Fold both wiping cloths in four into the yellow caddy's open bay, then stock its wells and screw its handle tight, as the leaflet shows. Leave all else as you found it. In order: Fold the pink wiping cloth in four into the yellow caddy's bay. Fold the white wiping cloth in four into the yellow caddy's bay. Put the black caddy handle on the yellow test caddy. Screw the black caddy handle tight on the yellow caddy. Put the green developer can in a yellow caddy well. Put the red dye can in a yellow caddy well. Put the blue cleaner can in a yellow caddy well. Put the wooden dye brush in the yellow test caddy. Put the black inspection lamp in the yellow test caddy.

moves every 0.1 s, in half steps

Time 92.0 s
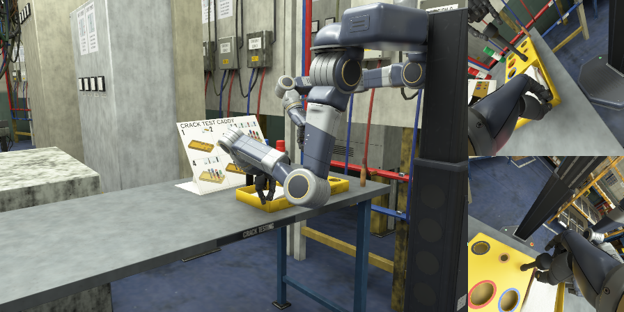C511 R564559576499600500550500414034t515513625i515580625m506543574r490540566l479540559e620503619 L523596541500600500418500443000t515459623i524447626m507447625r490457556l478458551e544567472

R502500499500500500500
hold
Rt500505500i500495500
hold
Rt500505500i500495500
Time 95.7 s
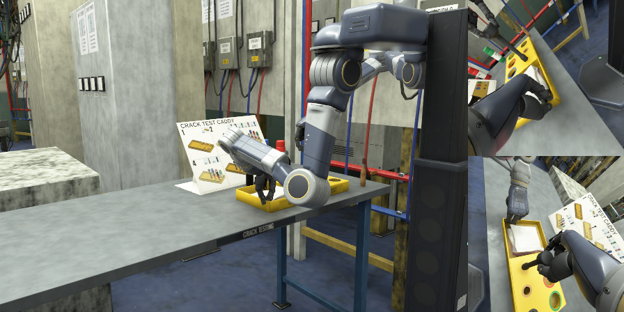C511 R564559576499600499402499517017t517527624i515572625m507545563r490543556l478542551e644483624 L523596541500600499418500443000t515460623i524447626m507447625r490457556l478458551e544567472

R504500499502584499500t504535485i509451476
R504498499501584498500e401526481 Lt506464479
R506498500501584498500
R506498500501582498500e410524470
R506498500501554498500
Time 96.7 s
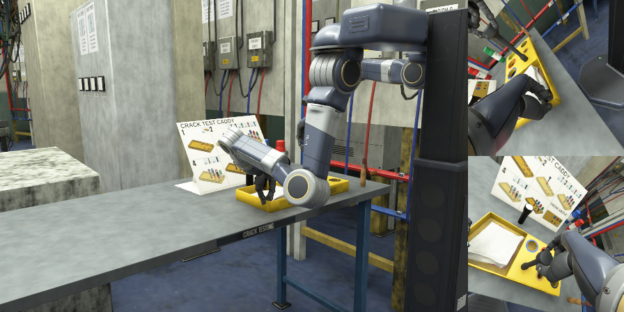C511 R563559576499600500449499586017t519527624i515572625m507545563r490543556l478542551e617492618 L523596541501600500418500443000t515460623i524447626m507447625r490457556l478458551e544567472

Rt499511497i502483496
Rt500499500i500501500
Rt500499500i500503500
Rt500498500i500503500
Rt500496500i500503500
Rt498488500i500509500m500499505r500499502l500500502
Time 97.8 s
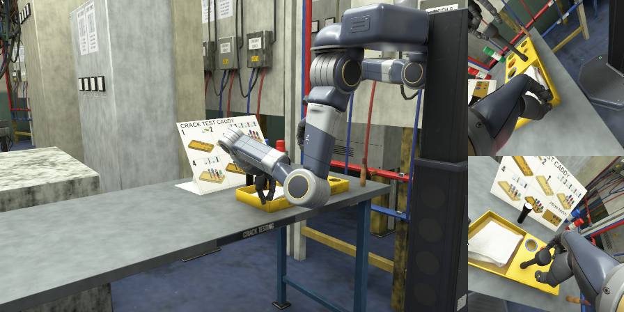C511 R564559576500600500449500586035t515513624i515581626m507544572r491539563l479539557e617492618 L523596541500600500418500443000t515460624i524447626m507447625r490457556l478458551e544567472

R499500498500496500500r500500502l500500502
R500500500500470500500r499501502
R502500499500438500500e568476526
R504498499501420502500
R504498499501416502500e601474524
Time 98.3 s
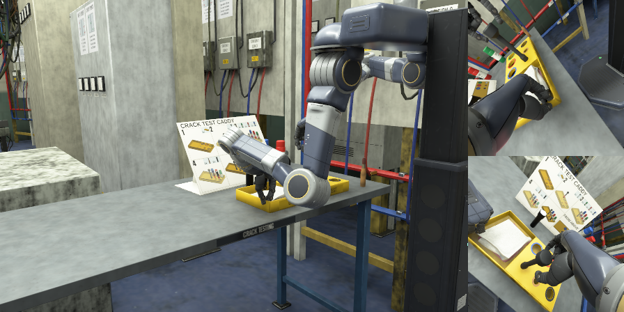C511 R564559576500600500420500560035t515513624i515581626m507543574r490540566l478539559e629488622 L523596541500600500418500443000t515460624i524447626m507447625r490457556l478458551e544567472

R504498499500416500500
R501498498500416500500e585462506
R501498498500426500500
R502498499498438501500e535450490
R500498500498446501500
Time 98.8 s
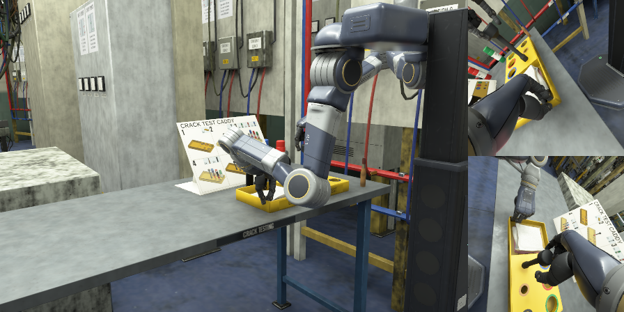C511 R565559576501600500400501494035t515513624i515581626m507543574r490540566l478539559e647478623 L523596541500600499418500443000t515460624i524447626m507447625r490457556l478458551e544567472

R500498500499450502500
R500498500501452502500e513500500
R498500501501452502500e522558517
R499500498500448500500e528612525
R501500498500434500500e511640517
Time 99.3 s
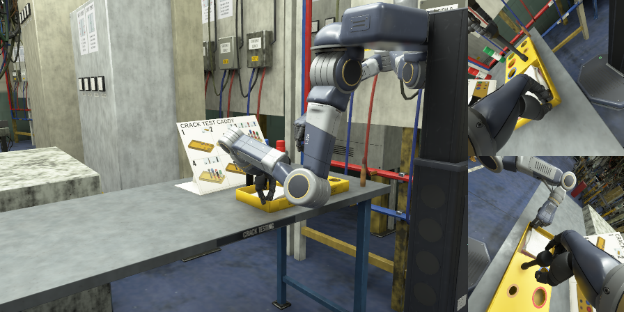C511 R564559577500600500414500450034t515513624i515581626m507543574r490540566l478539559e652485625 L523596541500600500418500443000t515460624i524447626m507447625r490457556l478458551e544567472

R503498497500422500500
R501498496500418500500
R499500496502416499500
R499500498502416499500e427520492
R501500498502416499500
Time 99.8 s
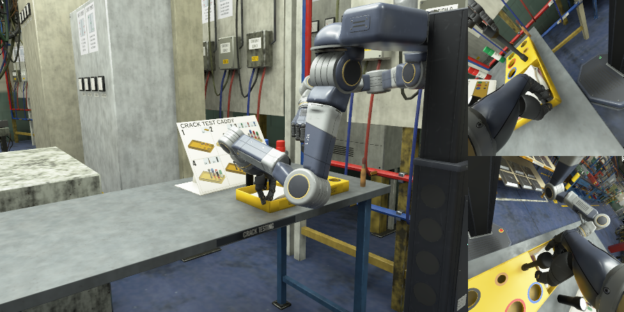C511 R564559577500600500472500404034t515513624i515581626m507543574r490540566l478539559e641504625 L523596541500600499418500443000t515460624i524447626m507447625r490457556l478458551e544567472

R501500498502416501500
R501500498500416500500e419496480
R500500500502416499500e418478476
R500498500502428499500e428478475
R501498498502460499500
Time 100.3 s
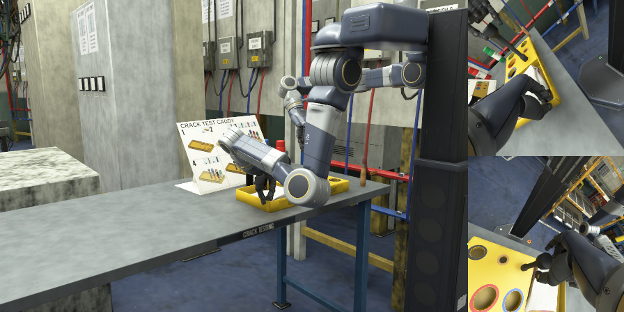C511 R564559577500600500546500411034t515513624i515581626m507543574r490540566l478539559e621502620 L523596541500600500418500443000t515460624i524447626m507447625r490457556l478458551e544567472

R501500498500488500500
R504500499500498500500
hold
Rt500505501i500495500
hold
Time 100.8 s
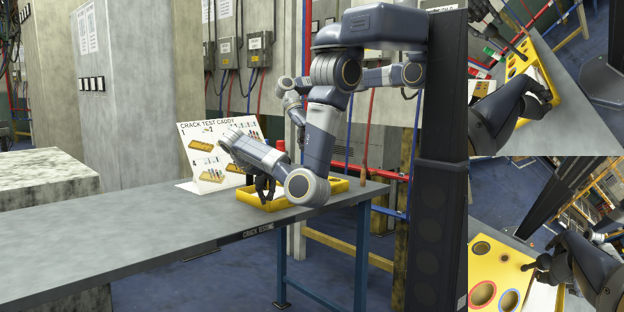C511 R564559576500600500551500414033t515514624i515579626m507543574r490540566l478539559e619502619 L523596541500600500418500443000t515460624i524447626m507447625r490457556l478458551e544567472

Ri500495500
Rt499504500i500494500
Rt499504500i500494500
Rt500505500i500494500
Rt500500499i500494500
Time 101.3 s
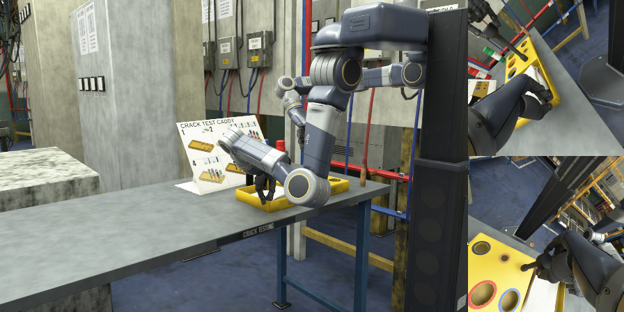C511 R564559577500600500551500414023t515519625i515571626m507543574r490540566l478539559e619502619 L523596541500600499418500443000t515460624i524447626m507447625r490457556l478458551e544567472

Ri500494500
R501500498t500506499i500496499
Rt502523495i503482494m500500498r500500498l501500499
Rt503534490i505472489m500500497r500500497l501500497
Rt503536488i505469487m500500497
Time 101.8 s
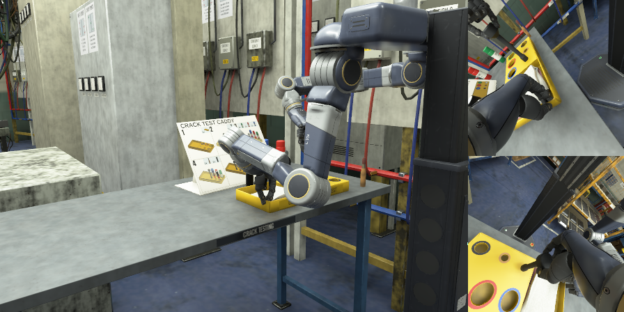C511 R564559577500600500551500414019t515521624i517567625m507543572r490540564l479539558e619502619 L523596541500600499418500443000t515460624i524447626m507447625r490457556l478458551e544567472

Ri504468486m500500497r500500497l501500497
Rt504538486i503465484m500500497r500500497
Rt505541483i504463481m500500497l500500498
Rt507544481i506460479m500500497r500501497l500500498
R501500498500510500500m500500497l500501498
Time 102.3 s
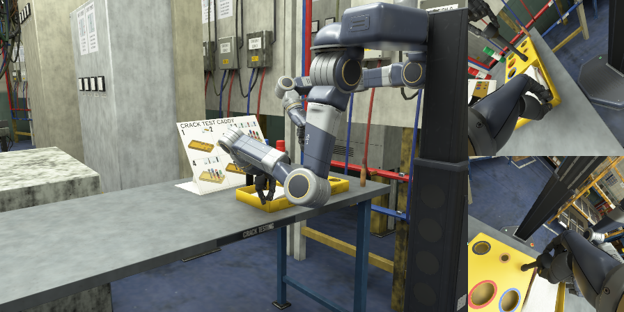C511 R564559577500600500551500414018t514522624i516566625m507544568r490540560l479540554e619502619 L523596541500600499418500443000t515460624i524447626m507447625r490457556l478458551e544567472

R501500498500542500500m500500497r500501497l500501498e536502515
R501500498500570500500m500500497l500501498
R501500498500582500500m500501498r500501498e578502525 Lt505465480
R502500499500584500500
R502500499500584500500e580496516
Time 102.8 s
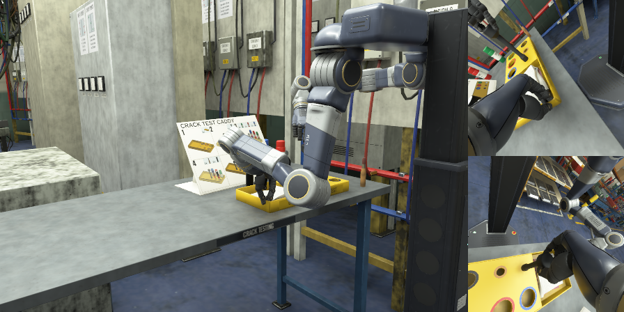C511 R564559576500600500485500401018t515523624i515567625m507544564r490541556l478541551e635503624 L523596541500600500418500443000t515460624i524447626m507447625r490457556l478458551e544567472

R502500499501584502500i508459478m500501499r500502499l500501499e579484512
R502500501501584502500
R502500501500582500500e557458504
R502500501500580500500
R502500501501576502500e519406492
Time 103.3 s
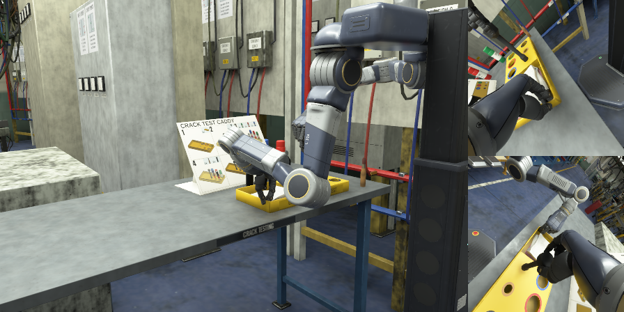C511 R564559576500600500421500439018t515525624i515569625m507545563r490543556l478542551e651493626 L523596541500600500418500443000t515460624i524447626m507447625r490457556l478458551e544567472

R505500503501566502500t506540482i509456477
R505500503502556499500
R504500501501550498500t505538484i509454477e485456490
R504500501501552498500e490502501
R504500501502558499500
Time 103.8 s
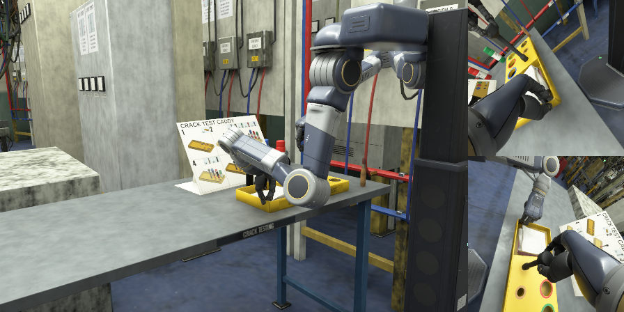C511 R564559576500600499401500487016t516527624i514572625m507545563r490543556l478542551e649478623 L523596541500600500418500443000t515460624i524447626m507447625r490457556l478458551e544567472

R504500501502564499500
R505500503502574499500
R503500503502580499500t503535484i509452476e430538498
R503498503502584499500
R505498503503586497500e399524482
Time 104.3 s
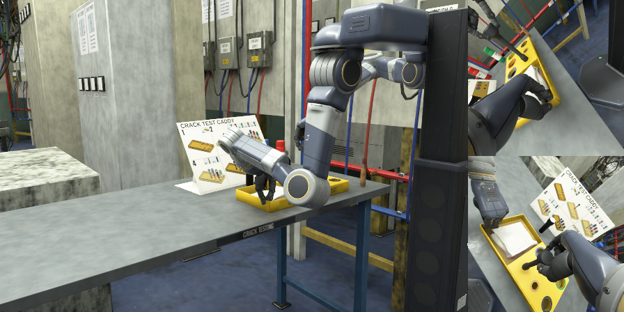C511 R563559576498600498416500555016t517528624i515573625m507545563r490543556l478542551e635489624 L523596541500600500418500443000t515460624i524447626m507447625r490457556l478458551e544567472

R505498503503586497500
R507498504503580497500e412526470
R507498504503550497500
hold
R509498503501504498500
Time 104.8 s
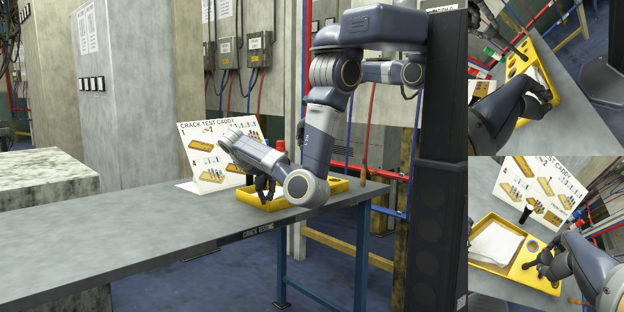C511 R563559576499600500449500586016t518528624i515572625m507545563r490543556l478542551e618494618 L523596541501600500418500443000t515460624i524447626m507447625r490457556l478458551e544567472

hold
Rt500527490i506462485
Rt499510497i501486497
Rt500499500i501501500
Rt499499500i501503500
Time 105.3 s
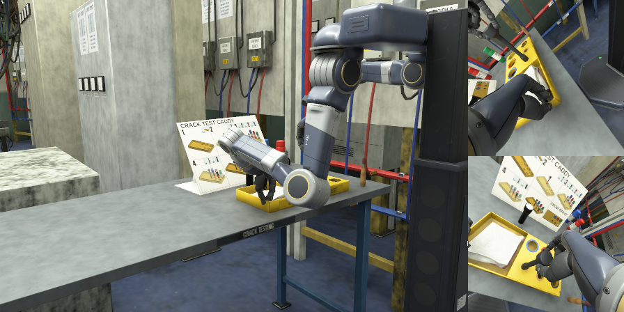C511 R563559576499600499449500586019t520526624i515573625m507545563r490543556l478542551e618494618 L523596541501600500418500443000t515460624i524447626m507447625r490457556l478458551e544567472

Rt498498500i500503500
Rt498497500i500503500
Rt497486500i500510500m500499505r500498504l501498504
Rt498488500i500508500m500498507l500499503
Rt498493500i500502500m500498507r500498507l500498505
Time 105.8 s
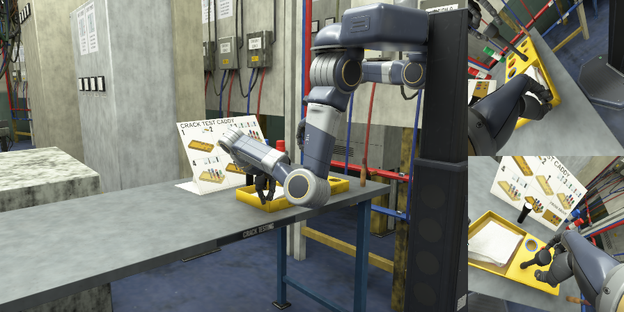C511 R564559577500600500449500586036t517513624i515584625m507544568r490541559l478540554e618494619 L523596541500600500418500443000t515460624i524447626m507447625r490457556l478458551e544567472

Ri500497500m500500506r500500504l500499503
Rt499500500r500500504
Rm500500503l501500502
R501500498500494500500r500500502
R501500498500466500500r500500502l500500502e536482516
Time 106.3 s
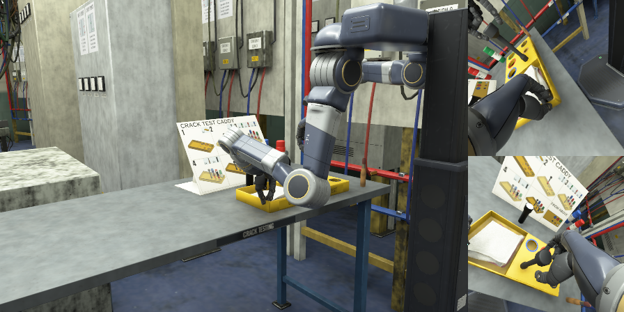C511 R564559576500600500445500583034t516513624i515581625m507543574r490541565l479539558e618494619 L523596541500600500418500443000t515460624i524447626m507447625r490457556l478458551e544567472

R502498499500434500500l500500502
R504498499500418500500r500499501e593470527
R503498497501416502500
R501498498501416502500e596472513
R501500498500418500500
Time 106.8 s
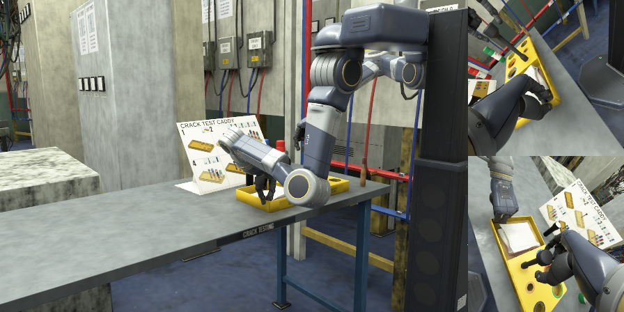C511 R564560576500600501403500524034t515513624i515581625m507543574r490540566l479539559e640487625 L524596541500600500418500442000t515460624i524447626m507447625r490457556l478458551e544567472

R501500498500424500500e560456499
R501498498498432501500e532436488
R502498499498440501500
R498496501499448502500
R498496501501452502500e514522506
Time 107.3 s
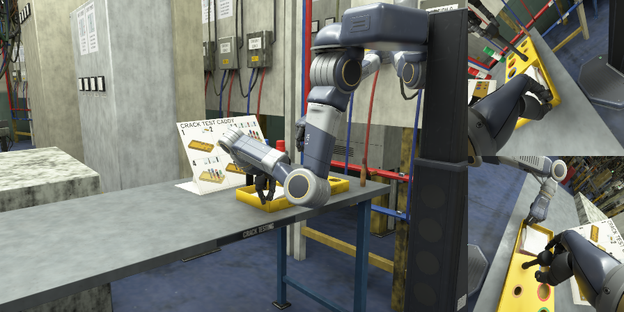C511 R564559577500600501406500467034t515513624i515581625m507543574r490540566l479539559e648474622 L523596541500600500418500443000t515460624i524447626m507447625r490457556l478458551e544567472

R500498500501452502500e527576519
R501500498500442500500e521622521
R501500498500430500500
R501498498500422500500
R499498496500418500500
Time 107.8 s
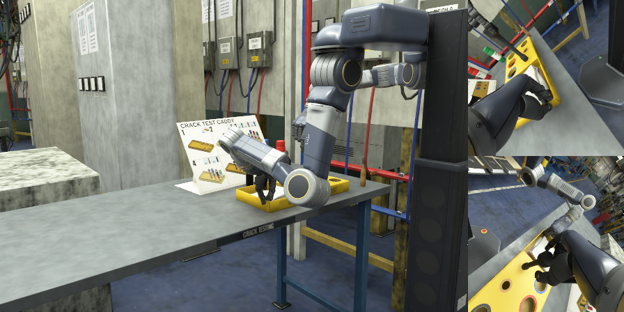C511 R564559577500600500442500418034t515513624i515581625m507543574r490540566l479539559e650498626 L524596541500600499418500443000t515460624i524448626m507447625r490457556l478458551e544567472

R499500496500416500500e438538495
R499500498502416499500
R499500498502416499500e421504488
R501500498502416499500
R502500499502416499500e418490478
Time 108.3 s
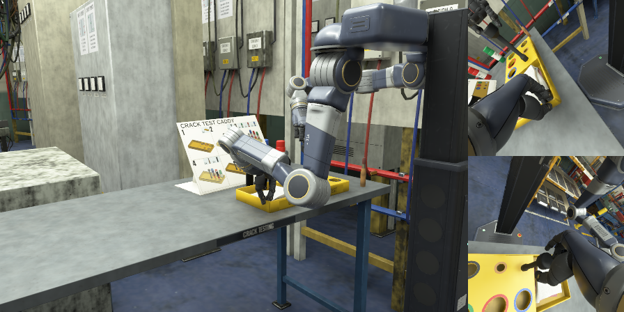C511 R564559576499600500517500402034t515513624i515581625m507543574r490540566l479539559e631504623 L524596541500600500418500443000t515460624i524448626m507447625r490457556l478458551e544567472

R501500498502418499500e419482474
R499498498502440499500
R499498498500472500500
R502500499
hold
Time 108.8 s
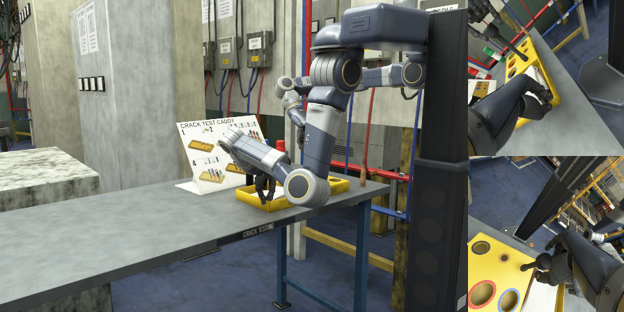C511 R564559576500600500551500414034t515513624i515581625m507543574r490540566l479539559e619502619 L524596541500600500418500443000t515460624i524448626m507447625r490457556l478458551e544567472

Rt500501500i500499500
Rt500505500i500495500
hold
Rt500504500i500495500
Rt500504500i500495500
Ri500495500
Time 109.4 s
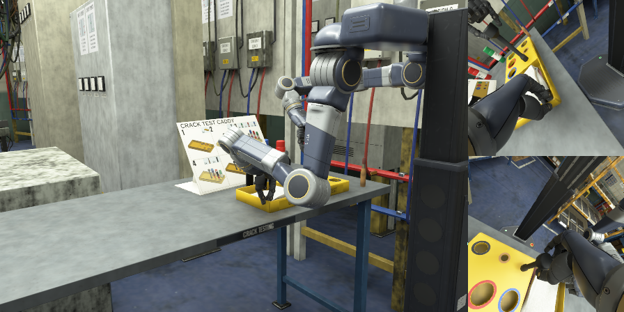C511 R564559576500600500551500414025t516518624i515574625m507543574r490540566l479539559e619502619 L524596541500600500418500443000t515460624i524448626m507447625r490457556l478458551e544567472

Rt500504500i500495500
Rt500499500i500495500
Rt499498500i499495500
Ri499497500
Rt501517497i502485496m500500499r500500498l500500499
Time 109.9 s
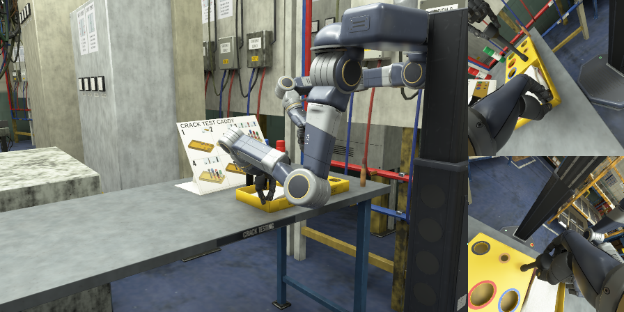C511 R564559576500600500551500414023t515518624i515568626m507543574r490540566l479539559e619502619 L524596541500600500418500443000t515460624i524448626m507447625r490457556l478458551e544567472

Rt502528493i504476491m500500497r500500497l501500497
Ri504476491m500500497
Rt502528492i505474490m500500497r500500497l501501497
Rm500500497r500500497
Rt502529492i503473489m500500497l500500498
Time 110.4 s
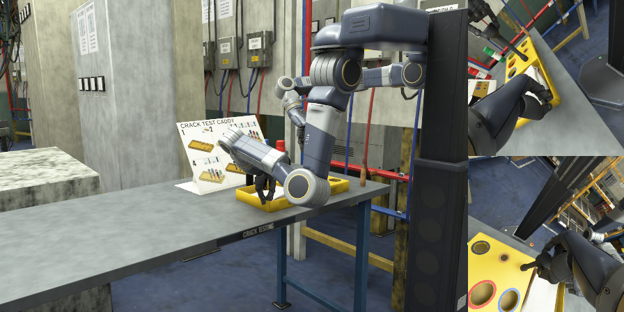C511 R564559576500600500550500414019t513521624i520566626m507543569r491540561l479540555e619502619 L523596541500600500418500443000t515460624i524447626m507447625r490457556l478458551e544567472

R504500499t504531490i500471487m500500497r500500497l500500498
R504500499501522502500t507534489i502468486m500500497l500500498e519496509
R501500498501556502500t507538486i505465484m500500497r499500497l500501498
R501500498500578500500t507540484i505463481m500500497r499501498l500501498e568500524
R502500499500584500500t508542483i506461480m500501498
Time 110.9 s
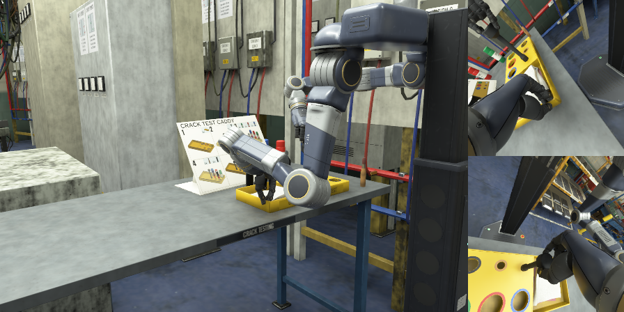C511 R564559576500600500510500401018t513522624i517566625m507543564r490540558l479541552e628501623 L524596541500600500418500443000t515460624i524448626m507447625r490457556l478458551e544567472

R502500499500584500500t508543481i506460478m500501498r500501499l500501499
R502500501498584501500t509543482m500501499r500501499l500501499e579490514
R502500501498584501500
R502500501500584500500e562464505
R502500501500580500500t509540483i508457478r500502499
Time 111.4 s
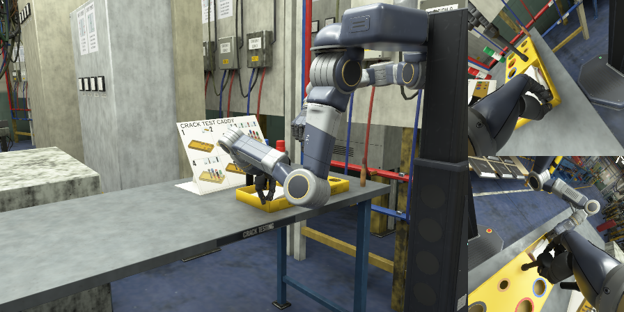C511 R564559576500600500437500422018t515524624i516569625m507545563r490541556l478542551e648497626 L523596541500600500418500443000t515460624i524447626m507447625r490457556l478458551e544567472

R504500501501574502500e527422494
R504500501502568501500
R504500501502560499500e486396479
R506500498500552500500t503537484i509454477e482424480
R506500498499548498500e489464491
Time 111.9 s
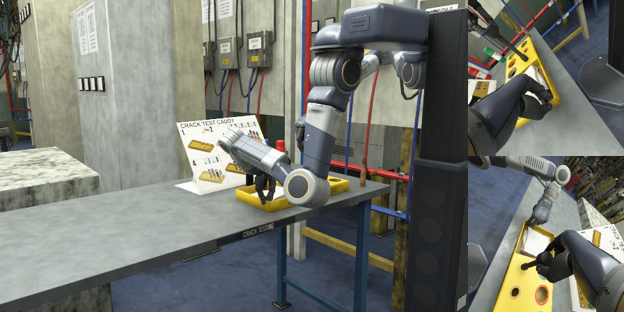C511 R564559576499600500405499468017t518526624i514570625m507545563r490543556l478542551e649475623 L523596541500600500418500443000t515460624i524447626m507447625r490457556l478458551e544567472

R508500498499552498500
R506500500500556500500
R506500500502560499500
R504500501502570499500
R504500501502580499500e434542501
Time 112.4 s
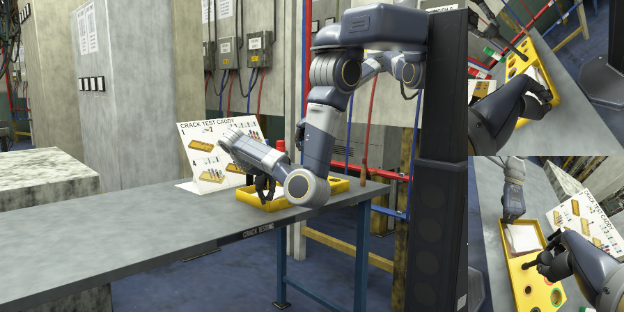C511 R564559576499600499403499525016t518527624i515572625m507545563r490543556l478542551e644482624 L523596541500600500418500443000t515460624i524448626m507447625r490457556l478458551e544567472

R504500501502584499500t502534485i509452476
R504500501501586498500e401528481
R506498500501586498500
R507498502501582498500e409524467
R509498502501554498500
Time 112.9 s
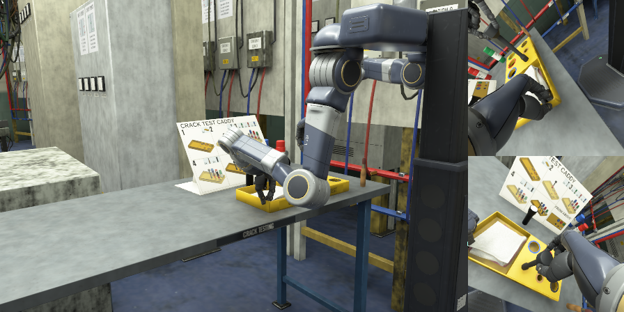C511 R563559576499600499442500581016t519527624i515571625m507545563r490543556l478542551e620491619 L523596541501600500418500443000t515460624i524447626m507447625r490457556l478458551e544567472

hold
hold
Rt499529489i507460483
R508498500t499512497i503483496
Rt499500500i500501500
Rt499499500i499502500
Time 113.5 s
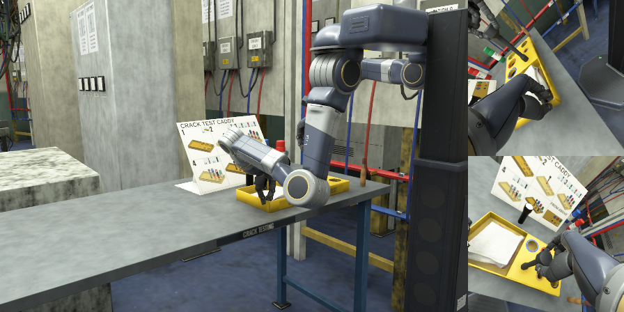C511 R563559576499600500449500586018t521525624i515572625m507545563r490543556l478542551e617491618 L523596541500600500418500443000t515460624i524447626m507447625r490457556l478458551e544567472

Rt499497500i499503500
Rt499496500i499503500
Rt498487500i500509500m500499505r500499502l500500502
Rt497490500i501509500m500498507r500498506l501498505
Rt497493500i501503500m500499507r500499504l500498503
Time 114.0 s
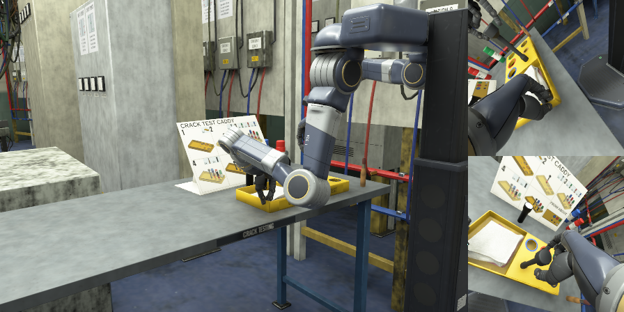C511 R564559576500600500449500586034t518515624i515583626m507543568r490542558l478541553e617491618 L524596541500600500418500443000t515460624i524448626m507447625r490457556l478458551e544567472

Rt497498500i500498500m499500506r500499502l500498505
Ri500497500r500498504l500499504
Rt499500500l501499504
R502500499500496500500l501500502
R502500499500470500500m500500501r500500502
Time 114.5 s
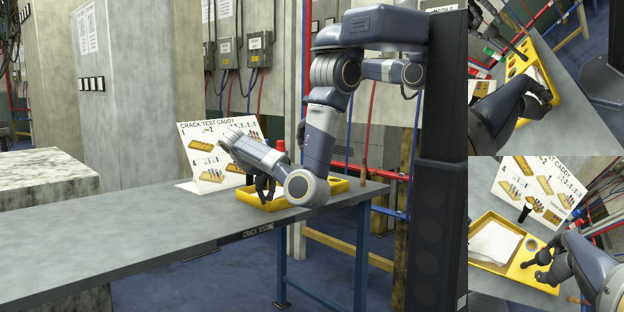C511 R564559576500600500448500586035t515513624i515581626m506543573r490539564l479539559e618491618 L523596541500600500418500443000t515460624i524448626m507447625r490457556l478458551e544567472

R501500498501438502500e569478528
R503498497501420502500r500501501
R504498499500416500500e601472524
R504498499500416500500
R501498498500416500500e583462505
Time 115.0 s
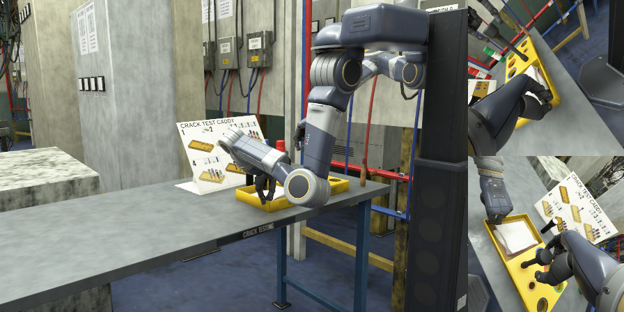C511 R564560576500600500406500533034t515513624i515581626m506543574r490540566l479539559e639485624 L524596541500600500418500442000t515460624i524448626m507447625r490457556l478458551e544567472

R501498498501426502500
R501500498499440502500e532446488
R501500498498446501500
R498498501500448500500e510474493
R498496501500452500500e519522507
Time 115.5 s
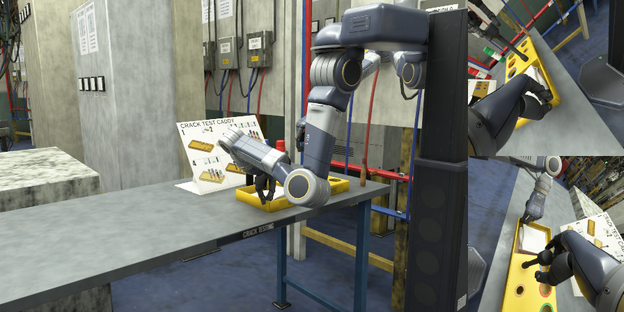C511 R565560576500600501403500475034t515513624i515581626m506543574r490540566l479539559e648473622 L523596541500600500418500443000t515460624i524447626m507447625r490457556l478458551e544567472

R499498498500452500500e522564518
R499500498501448502500e528604523
R501500498500436500500e516620518
R503498497500426500500
R501498496500420500500
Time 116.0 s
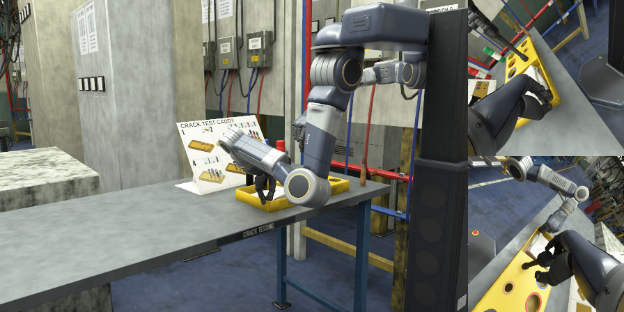C511 R565559577500600500430500428034t515513624i515581626m506543574r490540566l479539559e651497626 L524596541500600499418500443000t515460624i524448626m507447625r490457556l478458551e544567472

R499500496500416500500e445544497
R499500498502416499500
R499500498502416499500e424516489
R501500498502416499500
R501500498502416499500e422496482
